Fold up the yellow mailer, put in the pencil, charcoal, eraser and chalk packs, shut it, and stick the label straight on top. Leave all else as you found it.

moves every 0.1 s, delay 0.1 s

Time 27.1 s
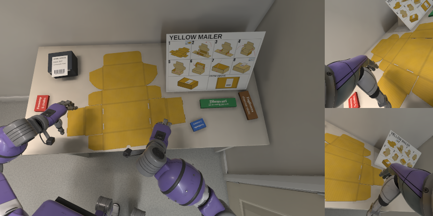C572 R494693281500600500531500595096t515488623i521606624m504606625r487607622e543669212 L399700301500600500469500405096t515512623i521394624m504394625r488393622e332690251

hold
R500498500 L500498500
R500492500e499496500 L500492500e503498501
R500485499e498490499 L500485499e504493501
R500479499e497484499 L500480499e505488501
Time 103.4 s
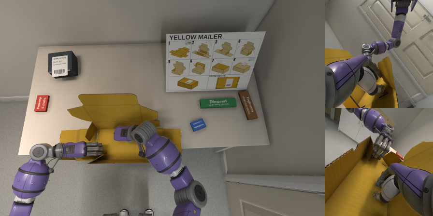C572 R456727286500600507401499512016t516532623i521562624m504565625r488566622e524694226 L426723269567574506426567494023t515472624i522434626m505434626r487434621e361707197

hold
Li499499500
hold
hold
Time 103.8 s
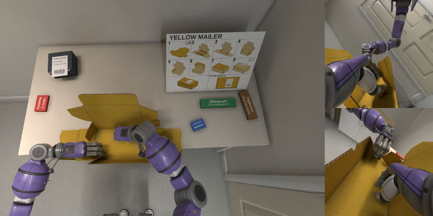C572 R456727286500600507401499512016t516532623i521562624m504565625r488566622e524694226 L426723269567574506426567494023t515472624i521434625m505434626r487434621e361707197

L498501502500499500500
L488501502500493500500
L478501502500486500500
L475501499500483499500i501501501
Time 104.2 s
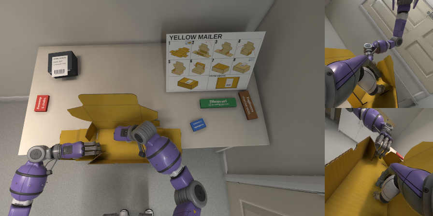C572 R456727286500600507401499512016t516532623i521562624m504565625r488566622e524694226 L421723269566574513427567486023t515472624i520433625m505434626r487434621e359707192

L476501496500482499500
L479502495500482498500i501501500
R501513499 L481502493501482498500t500502500i500498500m499498500r500498500
R501499498499501500500t499496501i500504501m500501500r500501500 L484502490503485502500t500508500i500492499m499492500r500492500e495497462
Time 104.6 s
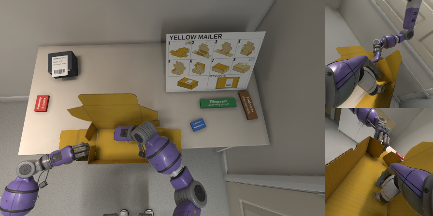C572 R456727286500600507401499512016t516532623i521562624m504565625r488566622e524694226 L412723267562573530435569468023t515472624i521434626m504434626r487434621e356708176

R501483496499503501500t499494501i500505501m500503500r500502500 L488502486505488507500t500509500i500492500m500492500r500491500e492493464
R501474494500508502500t500494501i500505501m500503500r500503500 L491501482506490511500e492490465
R501476491500514502500 L493501478507491513500e492488464
R500484489499517502500m500501500 L493501478507491514500t500505501
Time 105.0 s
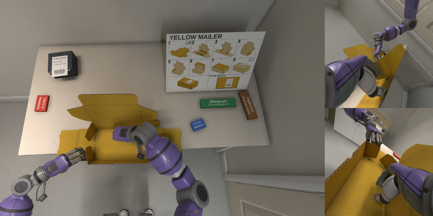C572 R456719283500600506403498523027t515526625i521568625m504568625r488568622e527694225 L407724261545577546431562463038t515479624i521426626m504426626r487425621e352704161

R500488489499518502500 L493502480506491514500t500503500i500499499
R499488488499518502500 L493502481507491514500t500506500i500493500m500494500r500494500
R499488488499518501500 L492503482507492514500t500509500i500490500m500490500r500490500
R500489488499518501500 L490505484509496514500
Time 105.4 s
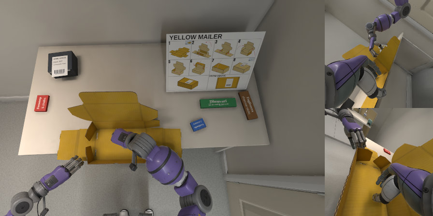C572 R456714278499600505412496548028t515525625i521568626m504568625r488569622e529696222 L402724253522579558425551459050t515486625i521420626m504421626r487420622e351698147

R500489489499518502500 L489506486510500514500
R499490489499517502500 L488508487511501514500
R499489488499517501500 L487509488511501514500
R499490487499517501500 L487510489511502514500
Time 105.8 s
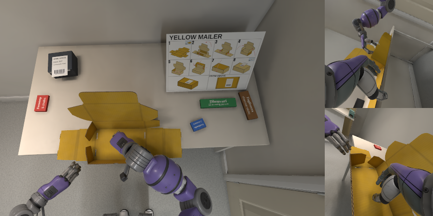C572 R456709273497600505428495569028t515525625i521568626m504568625r488569622e529698219 L397727248506571570415541467059t515490625i521416626m504416626r487415621e351693138

R498492486499518501500 L486511490511502514500
R497495485500518501500 L486511490511501514500
R496496484502517501500 L486510490511501514500
R496498483503516501500 L487510490511502514500
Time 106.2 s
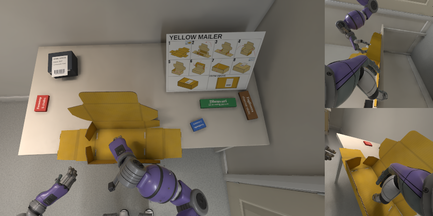C572 R454706267497600506449493586028t515525625i521568626m504568625r488569622e525702217 L390731244495559581407527474059t515490625i521416626m504416626r487415621e354690131

R495499482503517501500 L487510490510502513500
R495501481502517501500 L492506494506501508500
R495501482502516501500 L497503498502500504500
R496501489502510501500
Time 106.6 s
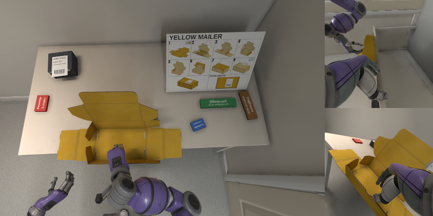C572 R452706259496599511472488595028t515525625i521568626m504568625r488569622e519707215 L386733242489549586404518478059t515490625i521416626m504416626r487415621e362692126

L500500500500500500500
hold
R500500500
hold
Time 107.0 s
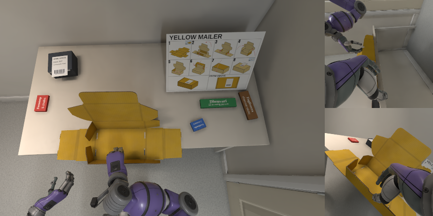C572 R452706258496599512475487596028t515525625i521568626m504568625r488569622e518707214 L386733242489549586404518478059t515490625i521416626m504416626r487415621e362692126

hold
hold
L500499499
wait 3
R500510499t500502500i500498500m500498500r500498500
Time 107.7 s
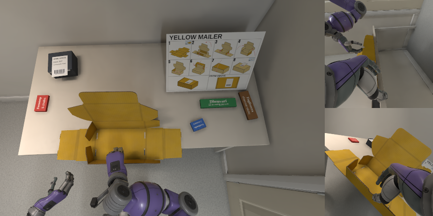C572 R452706258496599512475487596028t515525625i521568626m504568625r488569622e518707214 L386733241490549586404518478059t515490625i521416626m504416626r487415621e362692125

R500521498
R500526497501501500500
R501523497
R500514498501500500500
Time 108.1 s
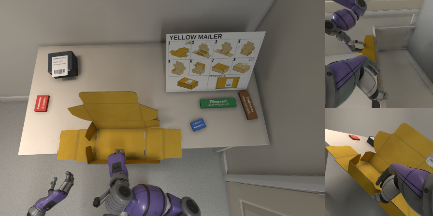C572 R452715257497599513475487596024t515527625i521566626m504566625r488567622e521710208 L386733241490549586404518478059t515490625i521416626m504416626r487415621e362692125

R500506499
hold
Rt500504500i500497500m500497500r500497500
Rt500506500i500495500m500495500r500494500
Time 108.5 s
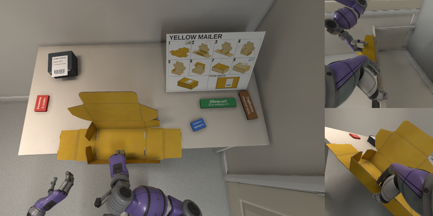C572 R452717257497599514475486596023t515528625i521566626m504566625r488566622e522710206 L386733241489549586404518478059t515490625i521416626m504416626r487415621e362692125

Rt500506500i500494500m500495500
Rt500506500i500494500m500495500r500494500
Rt500506500i500494500m500495500r500494500
Rt500506500i500494500m500495500r500494500
